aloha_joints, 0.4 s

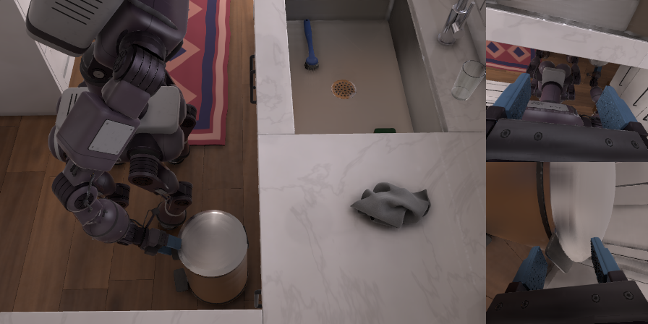R joints -5 34 -26 69 -125 -46 -102, 214 -438 367, 85 -9 -51, 51 -5 86, 63. L joints 156 47 -68 101 124 -104 95, 553 -41 1189, 0 0 -100, 0 -100 0, 94. Torso joints 71. Camera 473 -1083 1971, -1 52 -85, 100 -1 -1
[2.727, 0.818, -1.193, 1.759, 2.164, -1.809, 1.660, 1.00, -0.086, 0.594, -0.460, 1.201, -2.188, -0.807, -1.774, 0.67, 0.071]

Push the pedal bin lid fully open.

[2.727, 0.819, -1.192, 1.759, 2.164, -1.809, 1.660, 1.00, -0.157, 0.612, -0.392, 1.363, -2.156, -0.755, -1.896, 0.67, 0.071]
